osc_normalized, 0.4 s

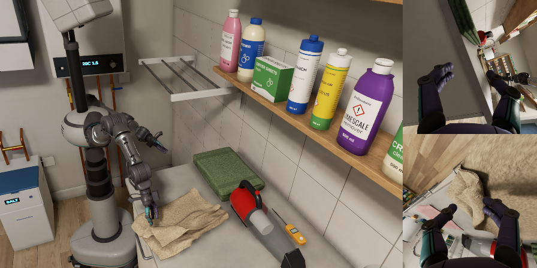R 121 -647 70, 9 -46 -88, 51 79 -35, 35, tips 0 -24 96, 8 23 96, -8 23 97. L 321 -176 23, 38 -92 -8, -43 -25 87, 45, tips 0 29 96, 8 -28 97, -8 -28 97. Camera -66 -1328 843, 40 76 -51, 90 -43 6

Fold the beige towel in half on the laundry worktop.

[0.065, -0.209, 0.056, 0.098, -0.411, -0.500, 0.16, 0.000, 0.000, 0.000, 0.000, 0.000, 0.000, 0.000, 0.000, 0.000, 0.000, 0.000, 0.000, 0.000, 0.000, 0.000, -0.10, 0.000, 0.000, 0.000, 0.000, 0.000, 0.000, 0.000, 0.000, 0.000]
